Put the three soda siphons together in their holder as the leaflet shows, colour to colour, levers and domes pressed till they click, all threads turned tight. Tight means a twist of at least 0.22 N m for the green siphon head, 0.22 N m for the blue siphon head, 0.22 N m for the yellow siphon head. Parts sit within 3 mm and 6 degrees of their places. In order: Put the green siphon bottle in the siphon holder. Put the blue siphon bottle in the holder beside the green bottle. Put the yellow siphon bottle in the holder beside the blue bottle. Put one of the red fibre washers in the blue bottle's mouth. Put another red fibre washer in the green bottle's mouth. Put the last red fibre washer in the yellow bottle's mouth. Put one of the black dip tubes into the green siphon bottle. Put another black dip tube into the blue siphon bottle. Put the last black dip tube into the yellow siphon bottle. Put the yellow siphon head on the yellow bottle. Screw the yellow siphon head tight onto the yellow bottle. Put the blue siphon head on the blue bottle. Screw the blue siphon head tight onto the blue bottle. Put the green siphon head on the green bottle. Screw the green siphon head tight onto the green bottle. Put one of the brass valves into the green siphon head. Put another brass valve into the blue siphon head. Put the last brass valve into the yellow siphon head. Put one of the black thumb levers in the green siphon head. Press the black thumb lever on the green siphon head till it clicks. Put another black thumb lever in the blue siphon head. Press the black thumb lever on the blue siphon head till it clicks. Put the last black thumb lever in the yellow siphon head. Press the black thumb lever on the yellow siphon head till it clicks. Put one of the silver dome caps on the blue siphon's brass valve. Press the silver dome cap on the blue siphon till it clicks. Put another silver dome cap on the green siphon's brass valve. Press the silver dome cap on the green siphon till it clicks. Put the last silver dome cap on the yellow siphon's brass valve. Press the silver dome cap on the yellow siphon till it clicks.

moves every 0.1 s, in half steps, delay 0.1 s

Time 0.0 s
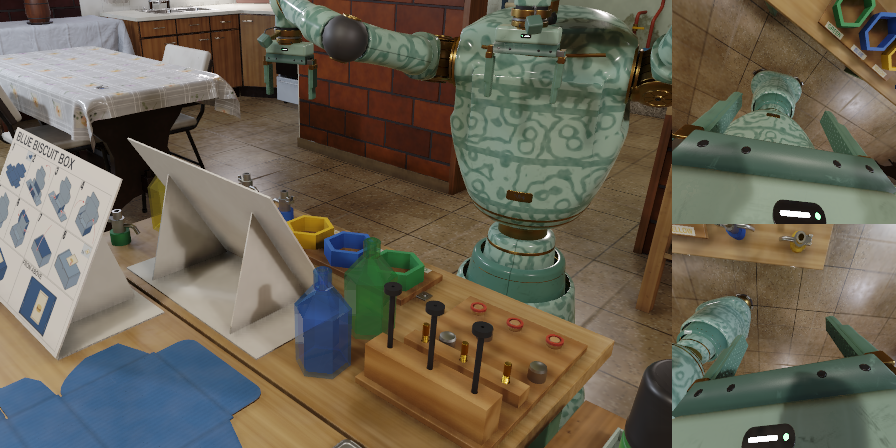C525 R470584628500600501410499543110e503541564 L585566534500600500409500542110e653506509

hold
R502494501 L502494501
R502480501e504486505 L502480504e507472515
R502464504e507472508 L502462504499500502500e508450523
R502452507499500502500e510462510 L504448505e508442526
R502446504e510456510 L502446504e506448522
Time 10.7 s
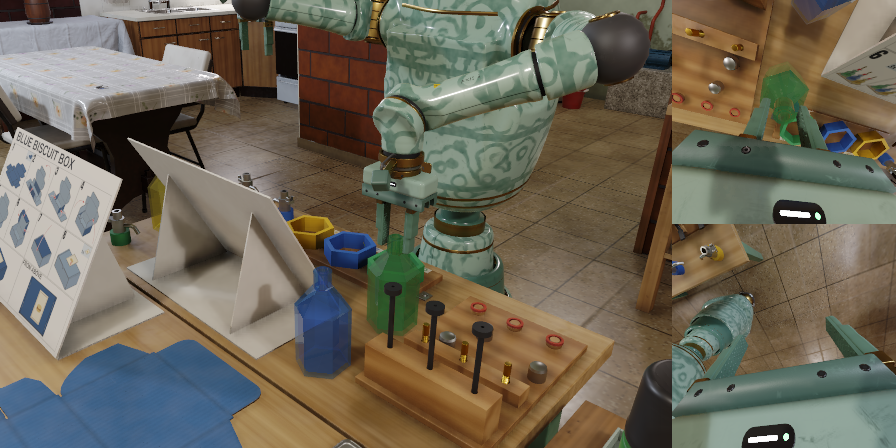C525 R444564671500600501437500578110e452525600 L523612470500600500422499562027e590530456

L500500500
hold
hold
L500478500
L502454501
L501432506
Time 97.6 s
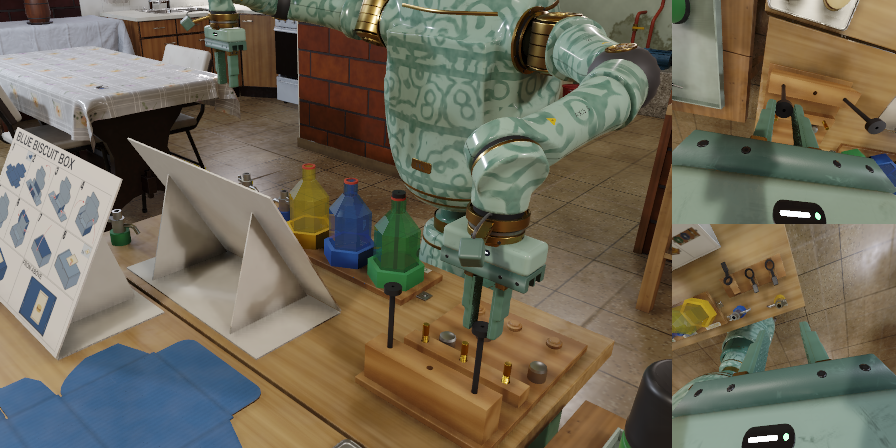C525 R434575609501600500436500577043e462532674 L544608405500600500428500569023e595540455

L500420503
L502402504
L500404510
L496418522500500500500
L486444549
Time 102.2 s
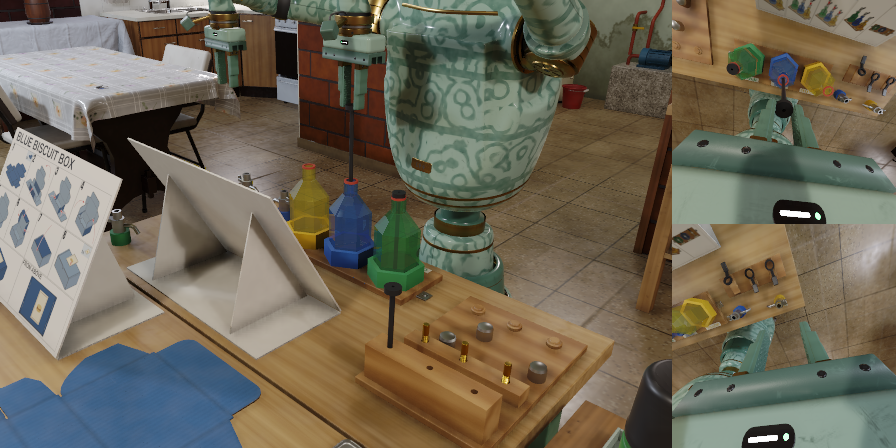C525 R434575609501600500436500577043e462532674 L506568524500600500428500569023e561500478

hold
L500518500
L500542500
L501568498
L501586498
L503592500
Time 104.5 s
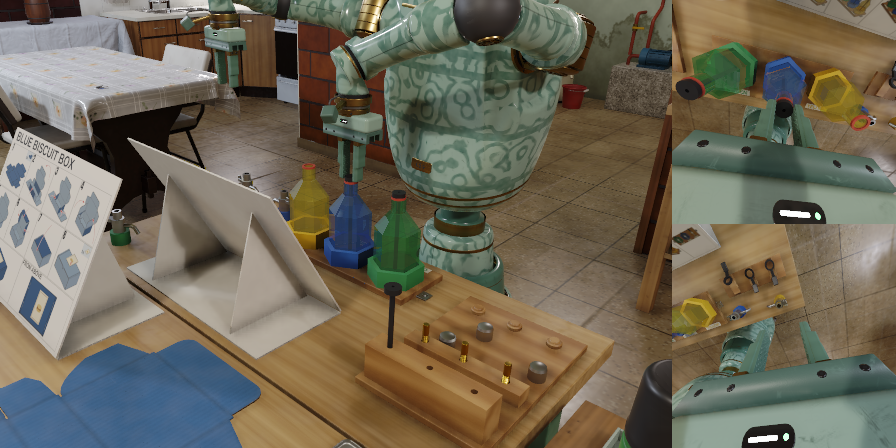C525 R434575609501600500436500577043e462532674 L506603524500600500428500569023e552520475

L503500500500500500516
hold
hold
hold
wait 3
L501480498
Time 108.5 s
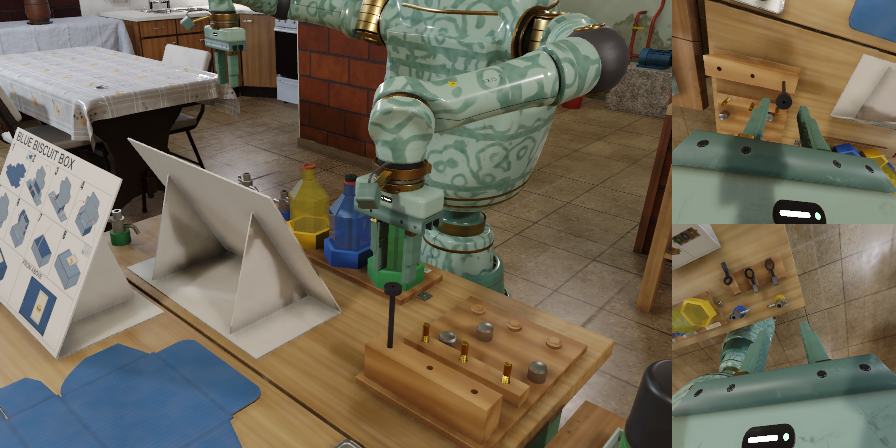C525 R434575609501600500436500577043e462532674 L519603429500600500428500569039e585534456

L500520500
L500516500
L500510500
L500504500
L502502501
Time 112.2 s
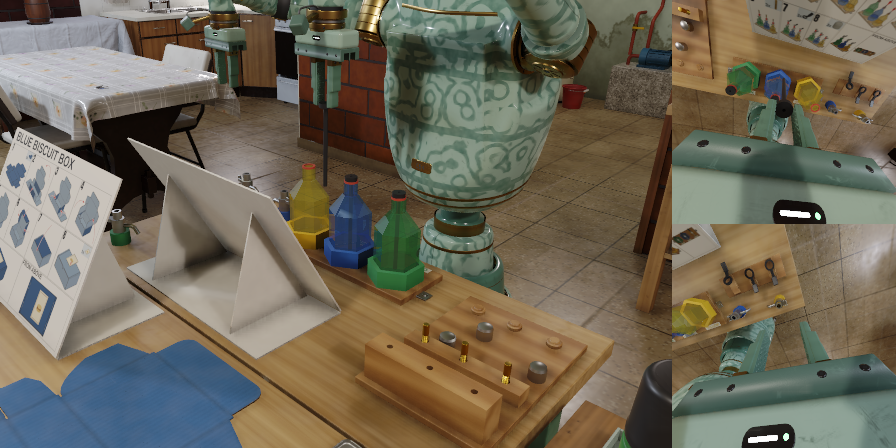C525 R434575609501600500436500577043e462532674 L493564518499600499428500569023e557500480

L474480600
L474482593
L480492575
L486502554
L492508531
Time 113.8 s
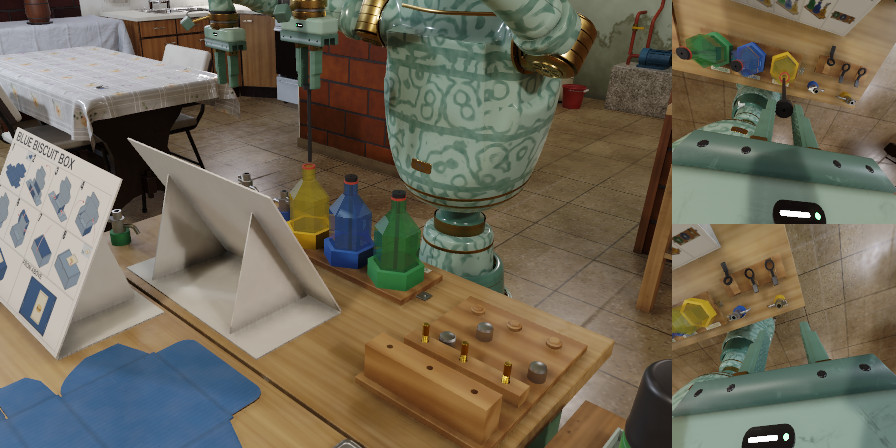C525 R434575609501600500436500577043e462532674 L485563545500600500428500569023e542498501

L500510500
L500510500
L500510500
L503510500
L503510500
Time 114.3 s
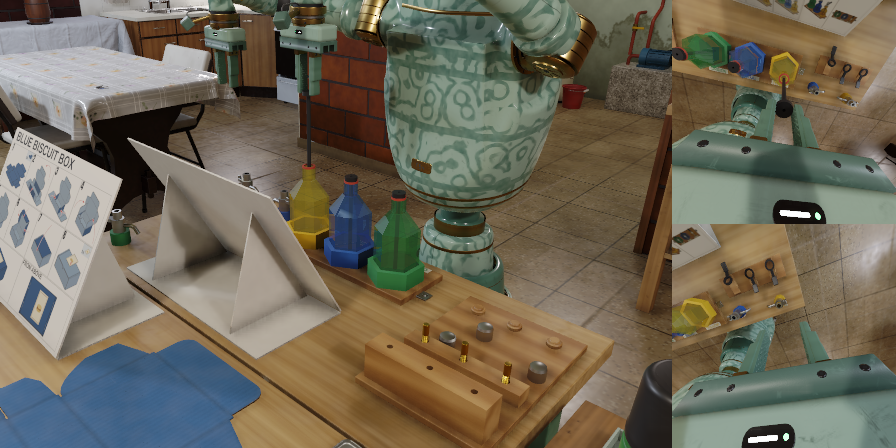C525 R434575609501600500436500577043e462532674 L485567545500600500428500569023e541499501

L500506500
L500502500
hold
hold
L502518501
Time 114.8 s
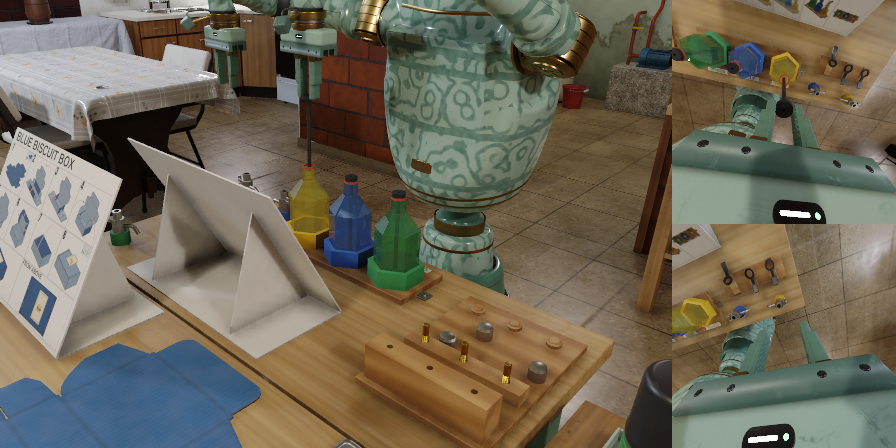C525 R434575609501600500436500577043e462532674 L485568545500600500428500569023e541500500

L502542501
L500568500
L500584500
L502590501
L500586500
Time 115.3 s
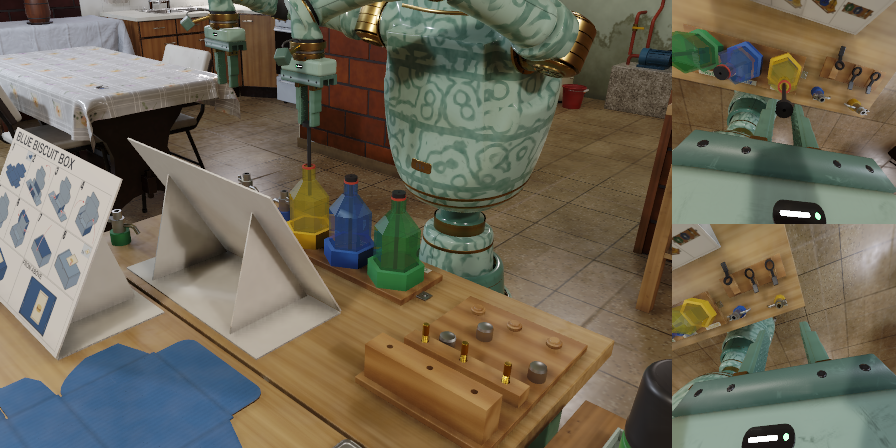C525 R434575609501600500436500577043e462532674 L485584545500600500428500569023e538507499

L502570501
L502550501
L500530500
L500516500
L500506500
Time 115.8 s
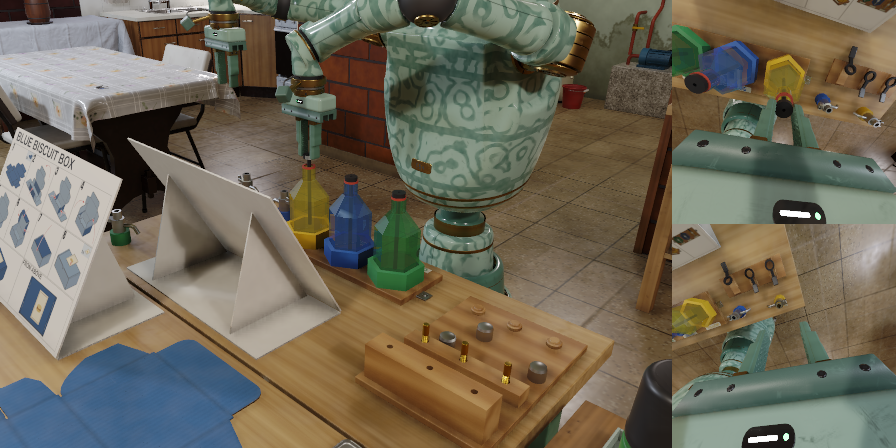C525 R434575609501600500436500577043e462532674 L485599545500600500428500569023e534516498

hold
hold
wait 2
L502506501
L500514500
L500516500
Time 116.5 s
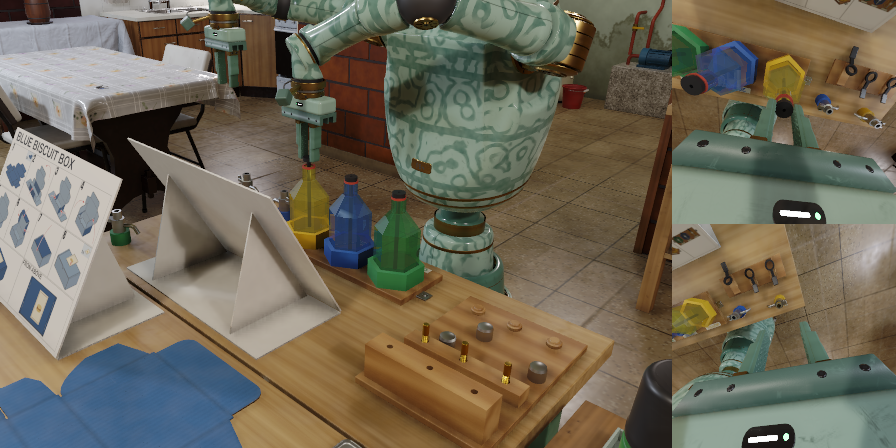C525 R434575609501600500436500577043e462532674 L485601546500600500428500569023e533517499

L501512498
hold
L502502501
hold
hold
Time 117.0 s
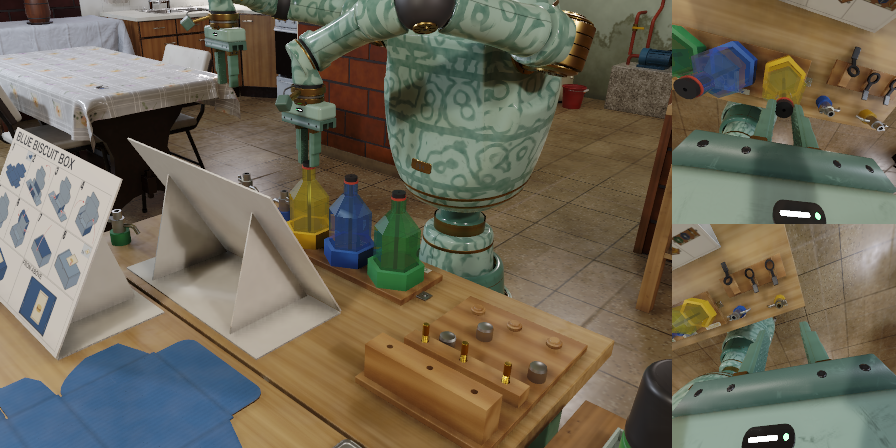C525 R434575609501600500436500577043e462532674 L485603545500600500428500569023e533519499

L500500500500500500516
hold
hold
hold
hold
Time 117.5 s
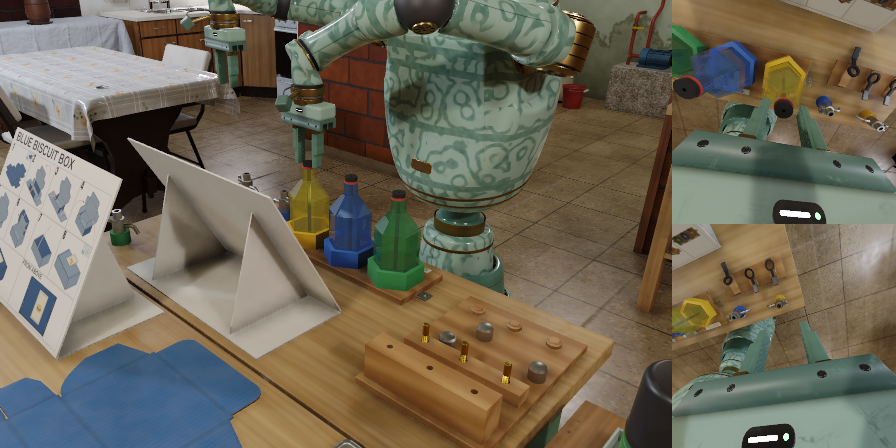C525 R434575609501600500436500577043e462532674 L485603546500600500428500569039e533519499

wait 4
R503508500500508500519 L505478496
R504520501500516500500 L511458488
R507532500499524502500 L528456468500502500500
R507540500499532502500 L546464447
R508546499500536500500 L560472428500502500500
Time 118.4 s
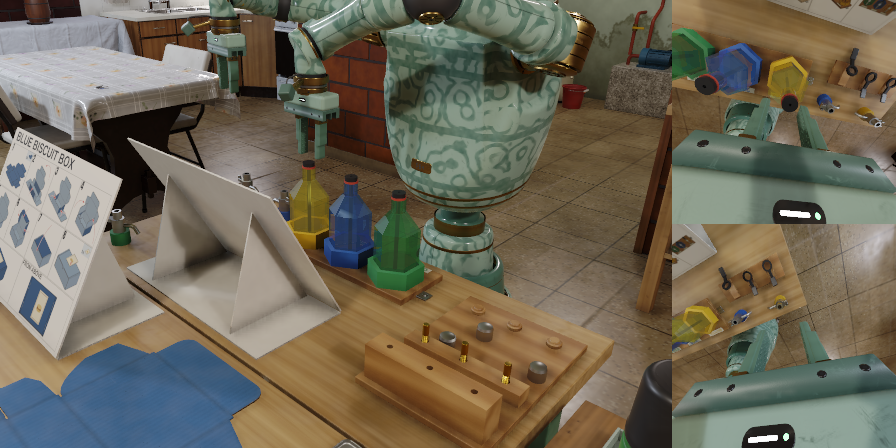C525 R434578609501600500443500582043e462534674 L486597544500600500428500569039e536514495

R508548499500536500500 L567478418500504500500
R508546499500536500500 L571482416
R509546501500536500500 L571482416498502499500
R509546501500536500500 L572482414500504497500
R507546500499536502500 L572482414
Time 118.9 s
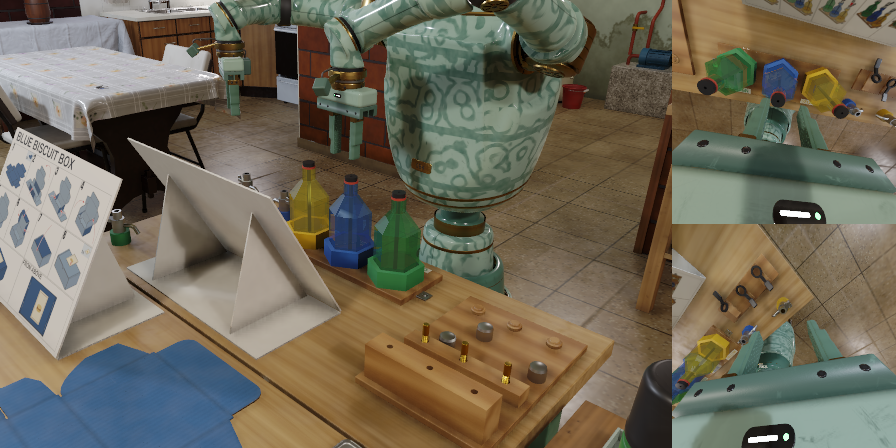C525 R437592609500600500476500597062e463536676 L505590521499600500430499571039e556508476

R508546499499536502500 L572482414498502499500
R508546499500536500500 L572482414498504499500
R507548500500538500500 L572482414
R507548500500538500500 L571484413500504497500
R510546500498536499500 L571484413
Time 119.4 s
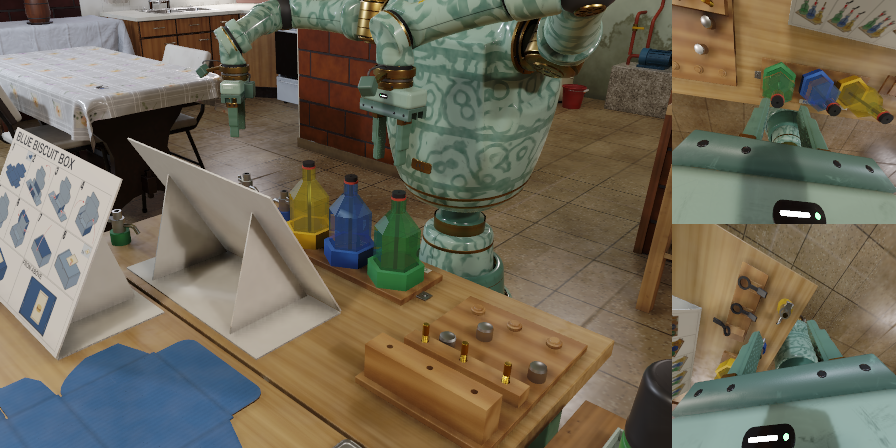C525 R439605609500600501511499599062e462539675 L524585498499600500432499573039e584509463

R508546499497536500500 L572482414498502499500
R507548500499534502500 L571482416498502499500
R507550500500530500500 L572482414498504499500
R504550501500522500500e491502489 L571482413
R504546501500514500500 L570482415498504499500
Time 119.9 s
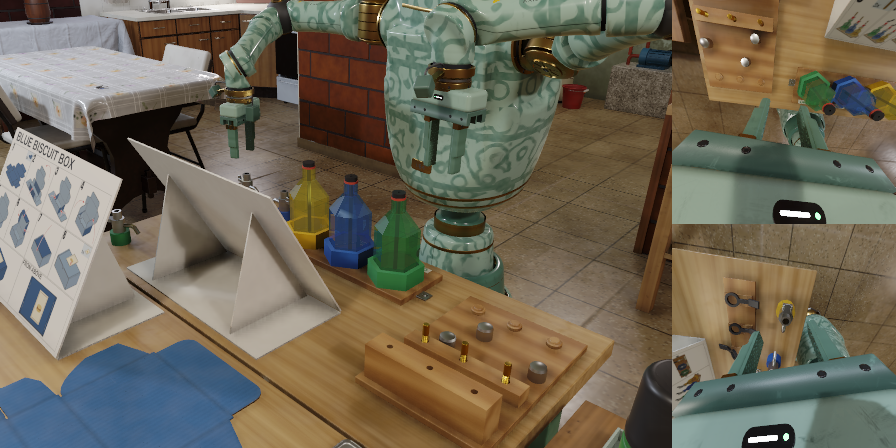C525 R441619609500600500542500591062e461541674 L543581476499600500434499575039e614517459

R502534501500508500500 L571482416
R502520501 L567484418500502497500
L557486432500502497500
L542490449498502499500
L526494467
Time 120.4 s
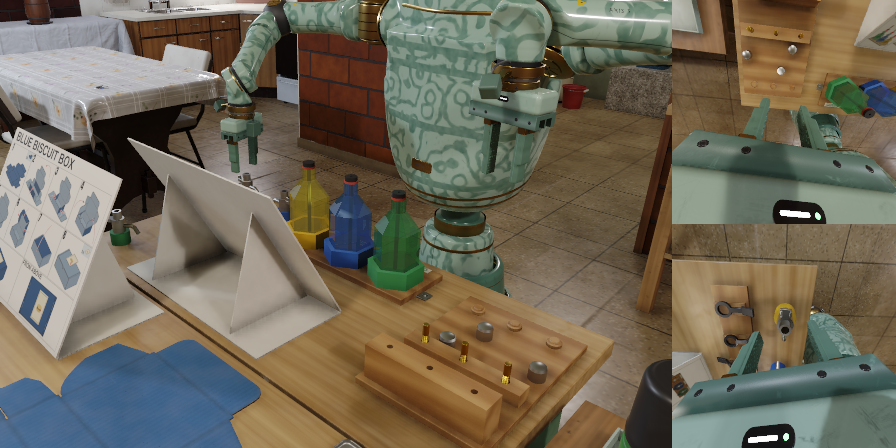C525 R441627609500600501548499588062e460542671 L560576455499600500436499577039e633527463

R500500500 L516496482
hold
hold
hold
R503514500
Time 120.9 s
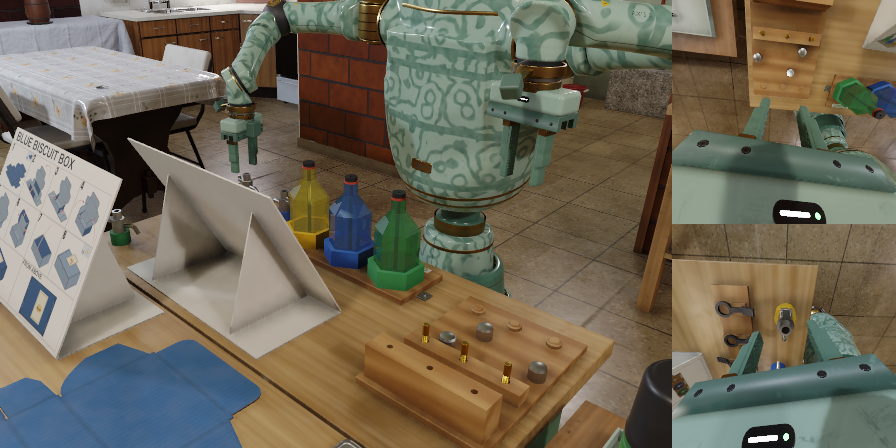C525 R441627609500600501548499588062e460542671 L564575450499600500437500577039e635529464

R507530498
R507546498
R506556499
R503558500
R501552498
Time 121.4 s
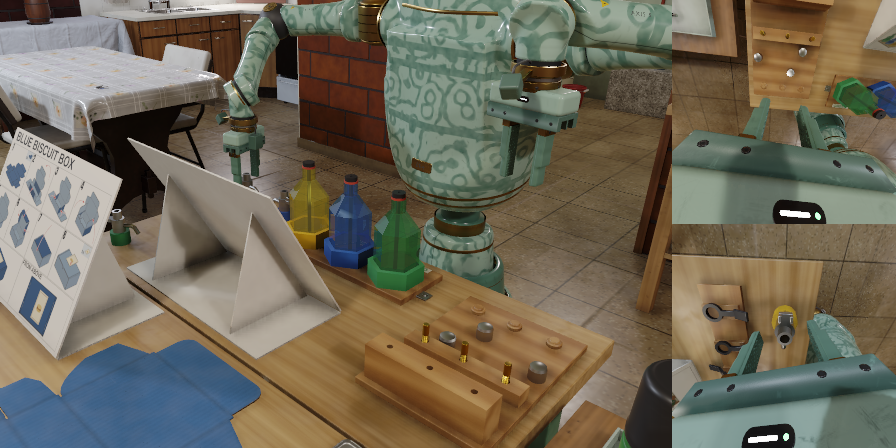C525 R442636608500600501548499588062e458545668 L564575450500600500437500577039e635529464

R500538500
R502526501
R502514501
R500506500
hold
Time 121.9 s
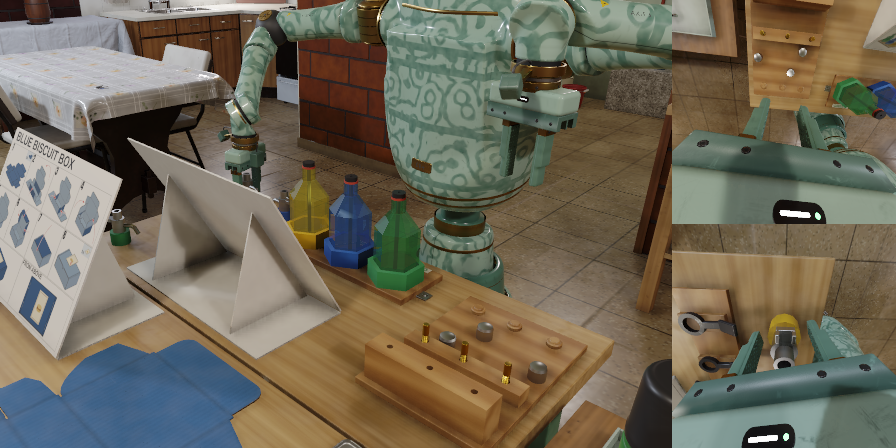C525 R442646608500600501548499588062e456548664 L564575450500600500437500577039e635529464

hold
R502498501500500500460
R502498501500500500460
R500500500500500500460
R500500500500500500490
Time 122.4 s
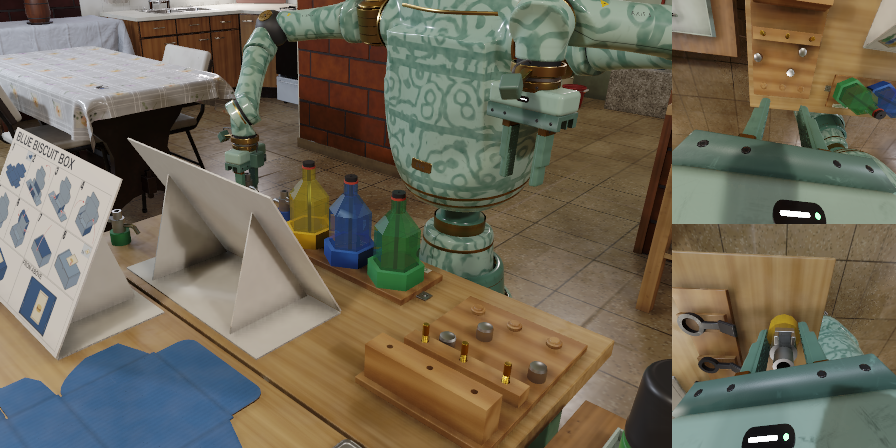C525 R442646609500600501548499588040e456548664 L564575450500600500437500577039e635529464

R500500500499500502490
R500500500499500502490
hold
hold
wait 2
R500478500498500499500
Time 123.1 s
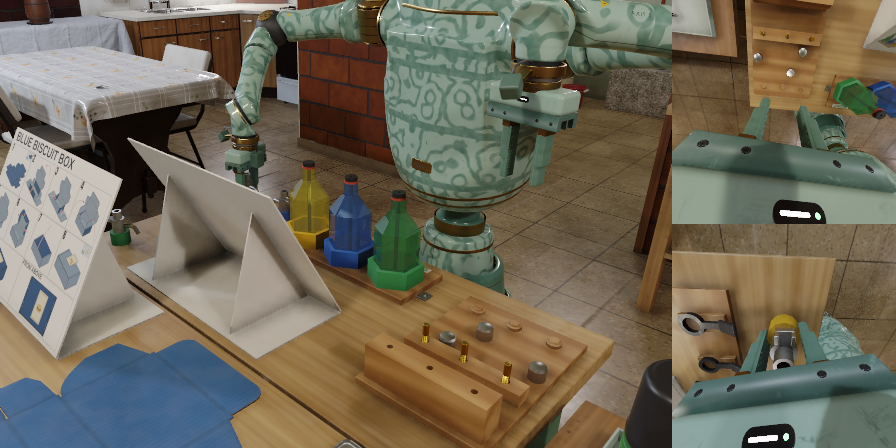C525 R442646608500600501548500588040e456548664 L564575450500600500437500577039e635529464

R500452500498498499500
R504430495500494500500
R510422490500488500500
R517430477500478500500
R525450466500470500500e491482486
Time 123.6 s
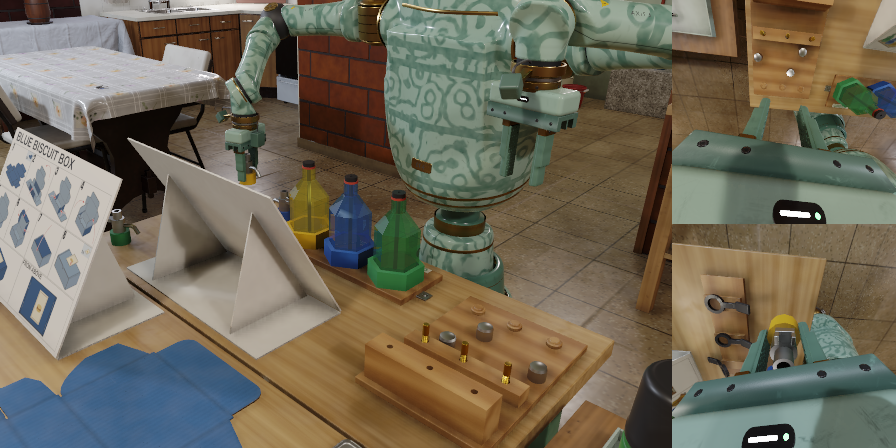C525 R444631607500600499542501591040e458544669 L564575450500600500437500577039e635529464

R528462458501464498500
R529464457500462500500
R529464457500462500500
R529464460500462500500
R529464457500462500500
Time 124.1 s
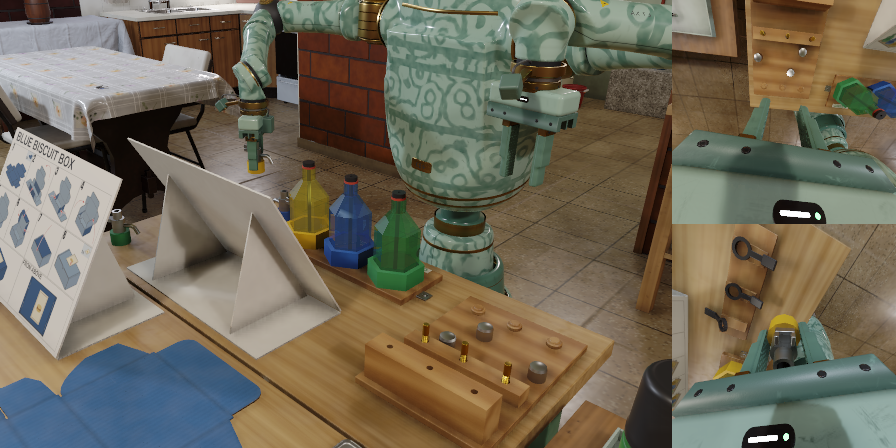C525 R451621595500600500509500600040e455541664 L564575450500600500437500577039e635529464

R529464457500462500500
R531464458500460500500
R529464460500462500500
R529466460500462500500
R529466457500462500500
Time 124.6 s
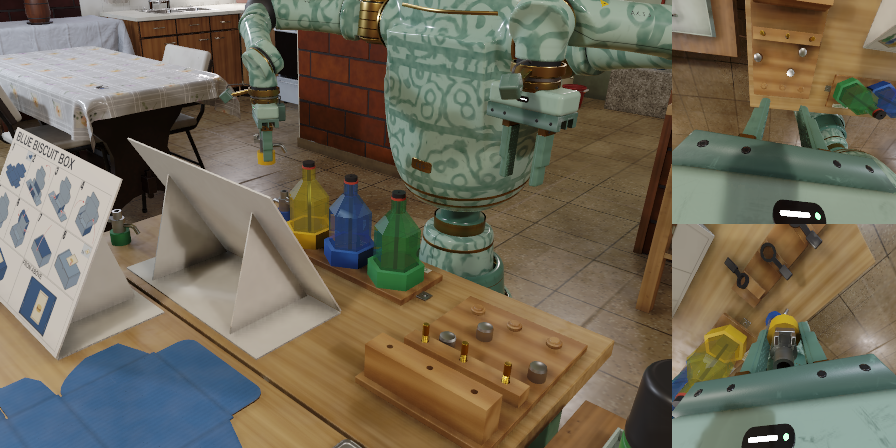C525 R459611584500600500473500596040e451537654 L564575450500600500437500577039e635529464

R529464457500462500500
R529464457500462500500
R529464457500462500500
R529466460500462500500
R529466460498462499500
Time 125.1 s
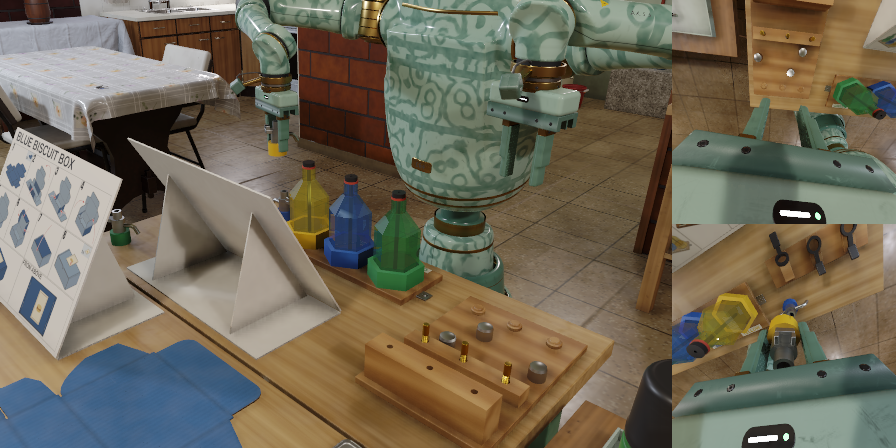C525 R466602572500600500441500581040e447533641 L564575450500600500437500577039e635529464

R529464457498462499500
R528464458500462500500
R529464460500462500500
R529464460500462500500
R529466460500462500500
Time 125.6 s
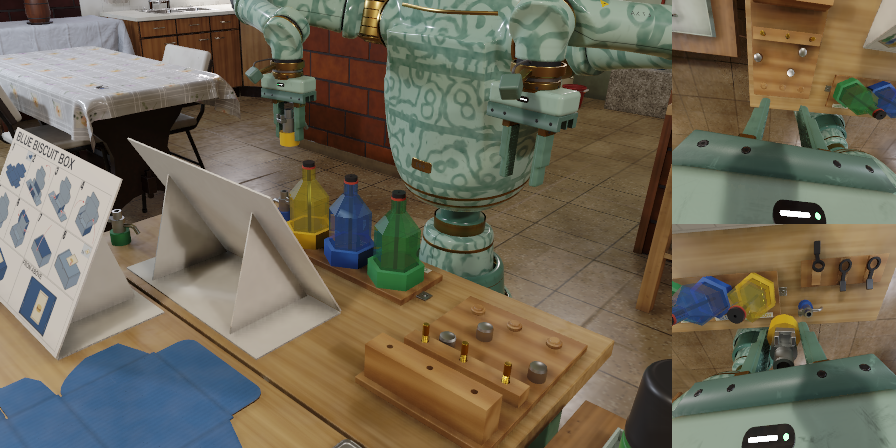C525 R474592561501600500416501555040e447528628 L564575450500600500437500577039e635529464

R529466457499462502500
R528466458499462502500
R528468461500464500500
R525478466500468500500
R517496473498476499500
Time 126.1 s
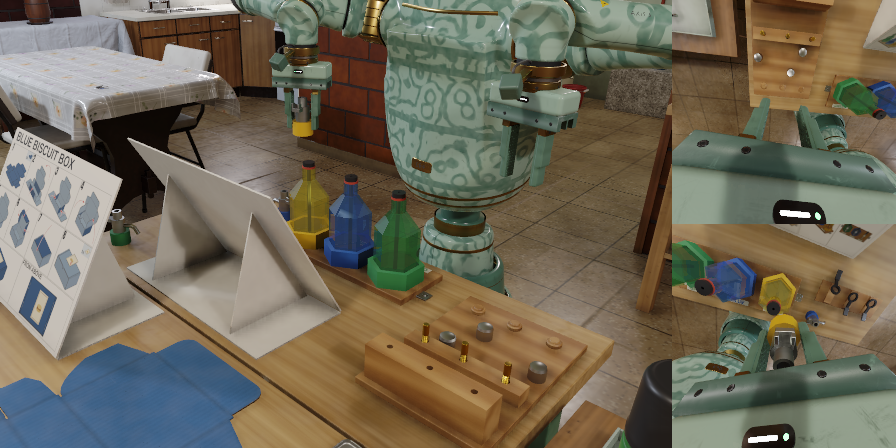C525 R481584549500600500402500522040e448523615 L564575450500600500437500577039e635529464

R512514484498484499500
R506518492 L500498500
R502514497500498500500
hold
R502500501
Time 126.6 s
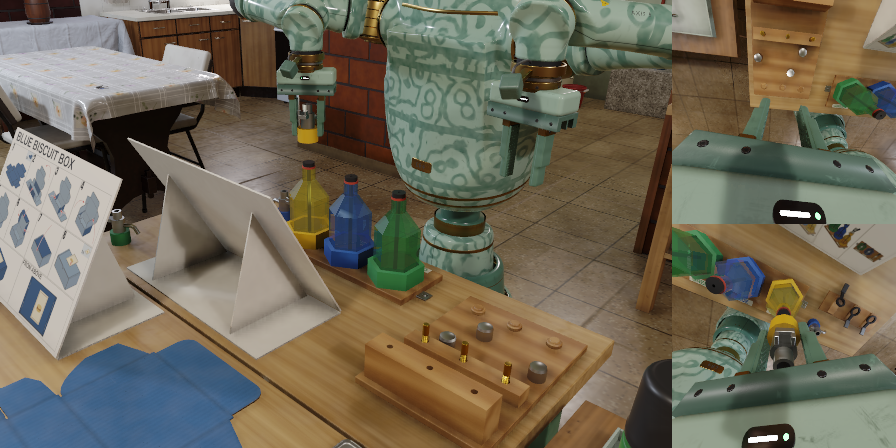C525 R483587546501600500401501512040e449525609 L564575450500600500437500577039e635529464

hold
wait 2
R502504501
R502512501
R500520500
R501526498502500501500
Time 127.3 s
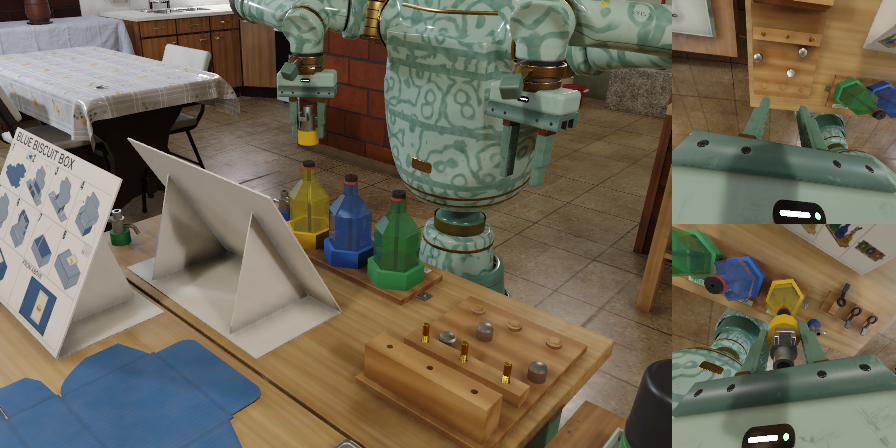C525 R484588546501600500401501512040e449526609 L564575450500600500437500577039e635529464

R501528498
R500526500
R502522501
R502518501
R500514500
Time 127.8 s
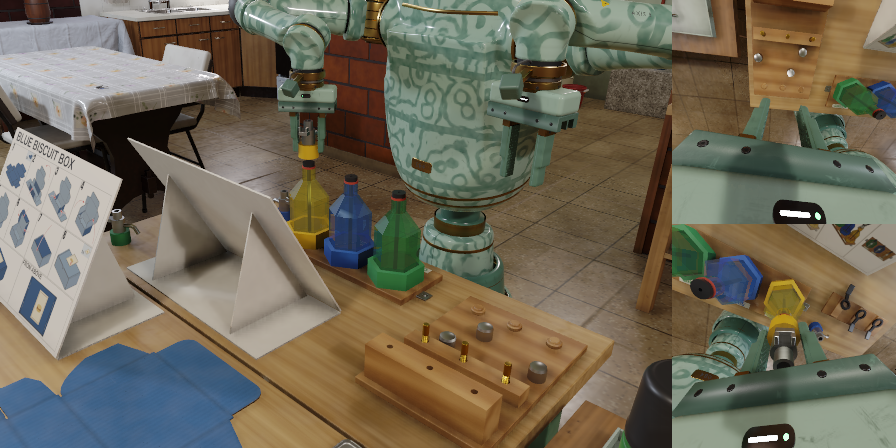C525 R484596546500600501401500512040e449531607 L564575450500600500437500577039e635529464

R500510500
R500508503
R500506503
hold
R500500500
